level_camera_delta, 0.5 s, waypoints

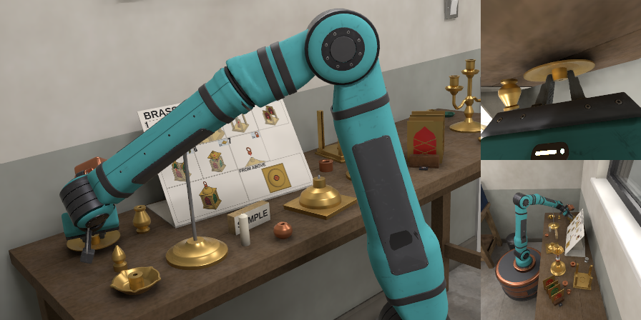R -382 492 1147, -25 63 73, -95 0 -32, 27. Camera 516, -3 29 96, 100 9 0

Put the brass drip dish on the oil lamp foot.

R578323458501493500490
